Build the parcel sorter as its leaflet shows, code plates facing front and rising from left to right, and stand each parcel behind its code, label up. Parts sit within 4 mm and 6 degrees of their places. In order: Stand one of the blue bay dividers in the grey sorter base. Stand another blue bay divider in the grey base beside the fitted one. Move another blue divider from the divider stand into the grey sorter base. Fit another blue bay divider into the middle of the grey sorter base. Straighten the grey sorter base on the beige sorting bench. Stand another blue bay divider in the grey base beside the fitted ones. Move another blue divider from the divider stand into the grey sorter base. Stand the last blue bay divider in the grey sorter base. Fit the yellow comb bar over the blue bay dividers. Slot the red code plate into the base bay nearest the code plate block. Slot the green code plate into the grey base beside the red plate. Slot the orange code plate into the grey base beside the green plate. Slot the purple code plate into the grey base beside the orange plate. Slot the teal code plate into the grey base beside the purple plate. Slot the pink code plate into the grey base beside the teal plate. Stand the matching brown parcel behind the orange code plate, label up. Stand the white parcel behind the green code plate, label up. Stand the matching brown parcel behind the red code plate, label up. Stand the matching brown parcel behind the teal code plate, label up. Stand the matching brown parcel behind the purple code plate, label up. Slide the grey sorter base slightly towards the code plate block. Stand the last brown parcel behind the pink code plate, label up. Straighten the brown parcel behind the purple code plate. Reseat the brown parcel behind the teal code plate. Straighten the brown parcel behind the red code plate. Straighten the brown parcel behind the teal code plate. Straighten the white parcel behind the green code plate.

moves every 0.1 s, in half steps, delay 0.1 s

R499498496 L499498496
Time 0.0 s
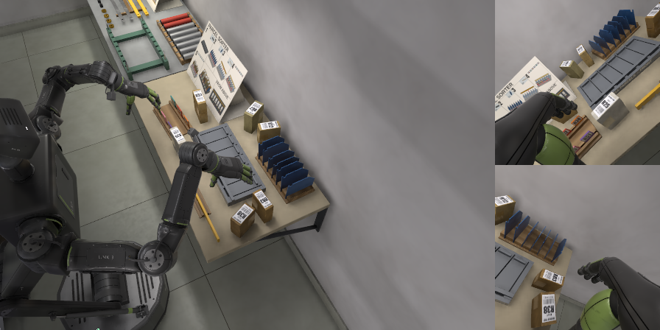C553 R490751422500600500595500532096t515488623i521606624m504606625r487607622l472604602e445738348 L402761510500600500405500468096t515512623i521394624m504394625r487393622l472396602e318747533

hold
Li501500500r500511501l500502501
L498498499i502500500m501500500r500542494l502524507
Li502500500m502500500r502563467l506554496
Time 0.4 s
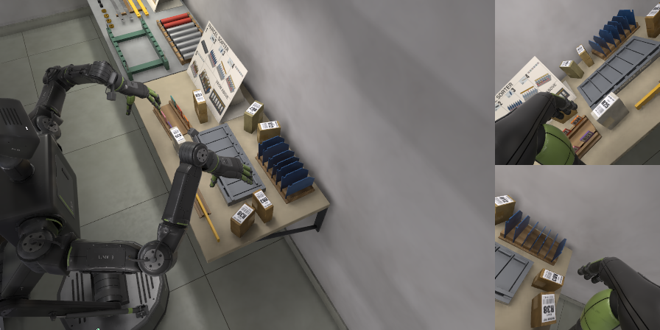C553 R490751422500600500595500532096t515488623i521606624m504606625r487607622l472604602e445738348 L402761510500600500405500468096t515512623i523395624m505394625r487423620l473411608e318747533

Lr503550448l507561468
Lr502523457l505538455
Ll501511465
Ll500500486
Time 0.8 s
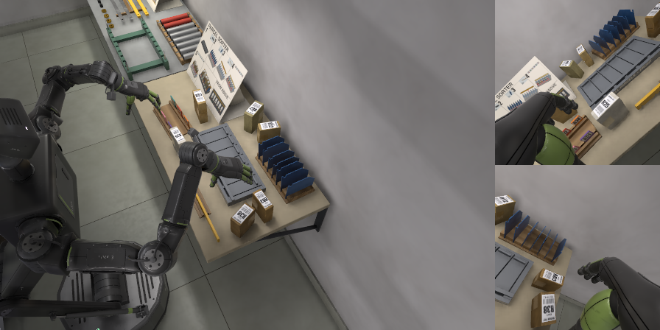C553 R490751422500600500595500532096t515488623i521606624m504606625r487607622l472604602e445738348 L402761510500600500405500468096t515512623i523394624m506394625r490461571l479462566e317747533

Lr500500498l501500497
Lr500500498l501500498
Ri501500500r500489501l500498501 Lr500500498
Ri502500500m501500500r500458494l502476507 Lr500500498
Ri502500500m502500500r502437467l506446496 Ll500500499
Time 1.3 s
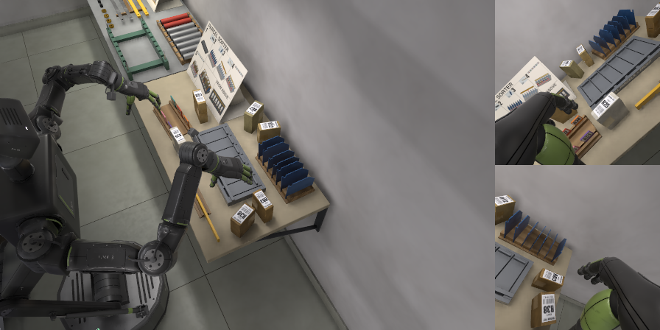C553 R490751422500600500595500532096t515488623i523605624m504606625r487576620l473589608e445738348 L402761510500600500405500468096t515512623i523394624m506394625r490461568l479462561e317747533

Rm502500500r503450448l507439468
Rl505462455 Lr500499499l500499499
Rl501489465
Rl500500486 Lr500499499
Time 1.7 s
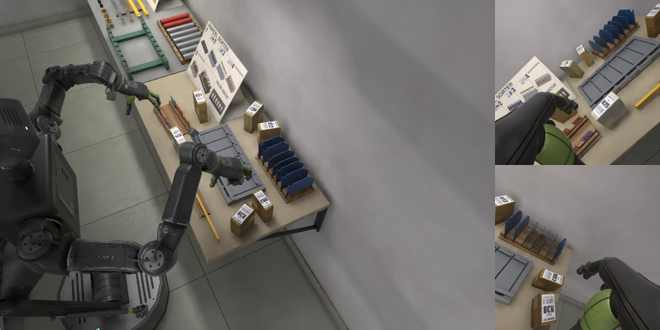C553 R490751422500600500595500532096t515488623i523606624m506606625r490540571l479538566e445738348 L402761510500600500405500468096t515512623i523394624m506394625r490460567l479461560e317747533

Rr500500495l501500495
R498492499l501501496 L499492496e502496499
R498478499r500501497l500501497e501480502 L499478496e502482499
R499462498e501466502 L499462498e500464500
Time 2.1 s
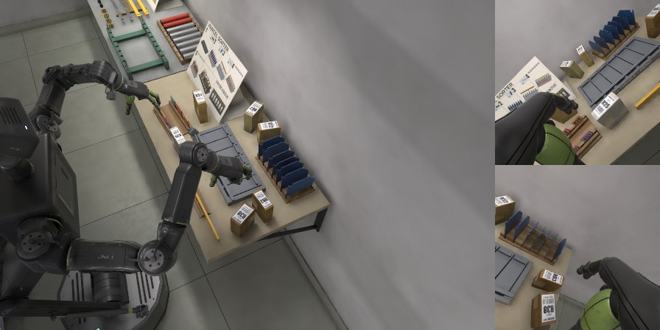C553 R490749422500600500595500532096t515488623i523606624m506606625r490540567l479539560e445735348 L402759510500600500405500468096t515512623i523394624m506394625r490460566l479461560e318746533

R499452496e500456500 L498452499e500454500
R499448496e500452500 L497448497e504456501
R499452496e501454502 L499450496e509462502
R499462496e501464502 L499460498e504468501
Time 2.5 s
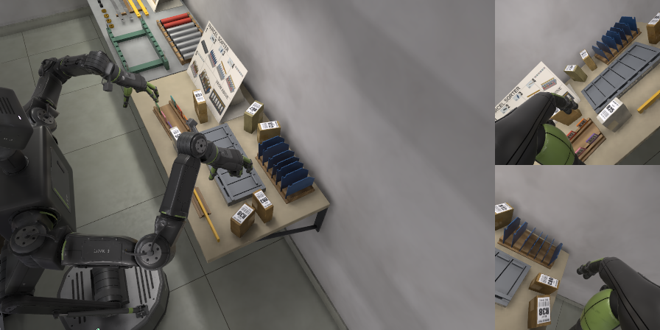C553 R490738422500600500595500532096t515488623i523606624m506606625r490540566l479539560e445725348 L402748510500600500405500468096t515512623i523394624m506394625r490460566l479461560e318736533

R498476499e500476500 L499476498e496470499
Le494484500
L497498497
hold
